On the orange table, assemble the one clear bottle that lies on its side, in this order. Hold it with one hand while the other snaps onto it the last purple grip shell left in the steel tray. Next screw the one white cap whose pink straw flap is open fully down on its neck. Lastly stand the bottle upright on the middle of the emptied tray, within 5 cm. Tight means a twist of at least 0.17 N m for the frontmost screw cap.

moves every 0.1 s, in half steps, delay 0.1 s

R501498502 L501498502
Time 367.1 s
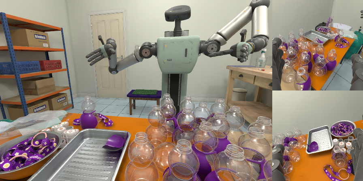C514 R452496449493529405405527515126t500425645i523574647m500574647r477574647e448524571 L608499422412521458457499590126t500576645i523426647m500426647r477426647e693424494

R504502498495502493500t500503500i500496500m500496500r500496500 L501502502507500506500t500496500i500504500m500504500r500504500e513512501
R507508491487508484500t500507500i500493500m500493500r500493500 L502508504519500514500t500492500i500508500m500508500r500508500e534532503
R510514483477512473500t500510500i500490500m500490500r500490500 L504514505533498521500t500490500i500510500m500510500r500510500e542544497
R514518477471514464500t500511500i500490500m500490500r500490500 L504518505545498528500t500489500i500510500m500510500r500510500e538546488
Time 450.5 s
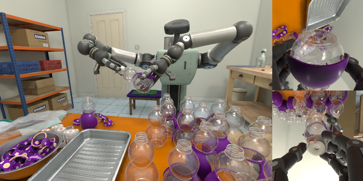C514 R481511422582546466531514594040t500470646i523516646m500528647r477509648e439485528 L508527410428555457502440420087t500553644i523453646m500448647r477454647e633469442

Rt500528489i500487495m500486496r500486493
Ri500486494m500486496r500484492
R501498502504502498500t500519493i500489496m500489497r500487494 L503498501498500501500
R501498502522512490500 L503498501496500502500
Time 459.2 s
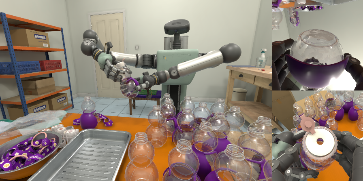C514 R486516412577552464450517415056t500463645i523531646m500538646r477531646e441495513 L492535412426511434565487425096t500557644i523448646m500444647r477449646e619496435

Lt500505500m500495499
hold
Lm500502500
hold
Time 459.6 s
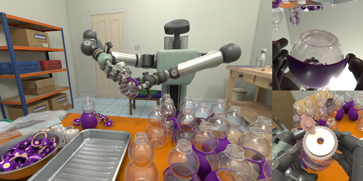C514 R486516412577552464450517415056t500464644i523531646m500537646r477531646e441495513 L492535412425511434564487425111t500565645i523437646m500436646r477437647e619496435

L506496504
L518492516
R502498499 L535488531
R494506481502508504500 L550484544
R482514460502518510500 L559484551
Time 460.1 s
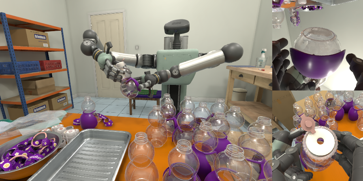C514 R485516412578552464450517415056t500464644i523531646m500537646r477531646e442495512 L496534416425511434564487425111t500565644i523437646m500437647r477437647e622495435

R473524438503526516500 L567490558e537480499
R466532421503532518500 L568496562e531474502
R460534413502536521500 L561500556e525476502
R459536411502538521500 L550502546e515478504
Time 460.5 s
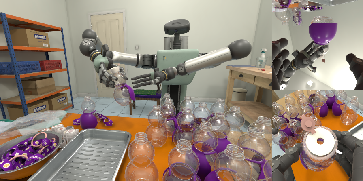C514 R479522398564561453434513426056t500464644i523531646m500537646r477531646e444494506 L510531428425511434564487425110t500565644i523437646m500437647r477437647e631491434

R459536406500540520500 L536500532e507480506
R459540405498542520500 L525500522e503486503
R459538405498542520500 L513500510e501496502
R460538408497538519500e549514433 Le499498503
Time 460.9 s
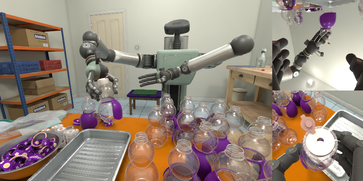C514 R469531378539569439415502448056t500464644i523531646m500537646r477531646e451493496 L518532435425511434564487425110t500565644i523437646m500437647r477437647e633486435

R469546424497530514500
R476550440498520510500 L501498502
R481550452498510505500e550530445
R489548464 Le498502501
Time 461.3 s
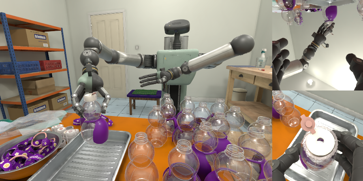C514 R461541360517571432406492468056t500464644i523531646m500537646r477531646e461497483 L518532436425511434565487425110t500565644i523437646m500437647r477437647e633486436

R496540476500502500500
R498524486
R500510496
hold
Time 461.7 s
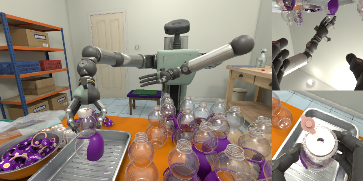C514 R459550353516572432405492469056t500464644i523531646m500537646r477531646e469501475 L518532436426511434565487425110t500565644i523437646m500437647r477437647e633486435

R502498504
hold
hold
R503496503
